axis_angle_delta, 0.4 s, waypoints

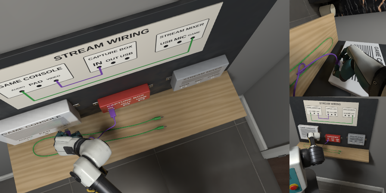R 719 -229 967, 60 -36 -72, 46 89 -6, 8, tips 18 31 107, 18 62 108, 6 45 62, -10 43 55, -22 42 51. Base. Camera 394 -281 2037, 19 -22 -96, -76 -65 0

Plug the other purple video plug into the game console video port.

position: 0.4 0.0 0.0; rotation: -0.78 -0.63 0.00 0.4; gripper: 0.0; thumb: -0.1 0.7 -0.4; index: 0.2 -0.9 -0.5; middle: 0.0 0.0 -0.1; ring: -0.1 0.0 0.0; little: 0.1 0.0 0.0
base: 0.0 0.0 0.0
